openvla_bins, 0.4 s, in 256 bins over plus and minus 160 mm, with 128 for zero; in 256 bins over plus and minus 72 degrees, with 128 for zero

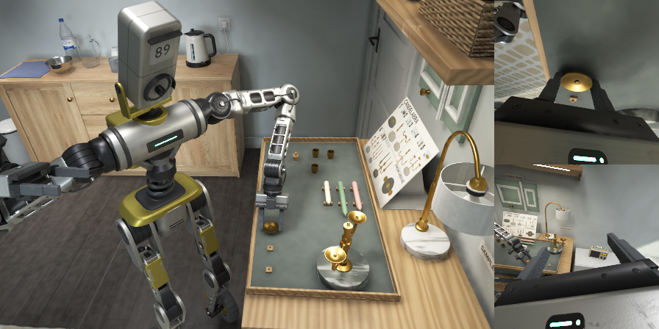R -374 35 785, 100 5 -5, -6 26 -97, 110. L 86 220 1330, -3 98 21, 98 6 -18, 55. Base. Camera 983, -6 -81 -58

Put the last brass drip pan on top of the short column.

128 128 128 128 128 128 255 133 92 93 128 122 124 104 128 128 128
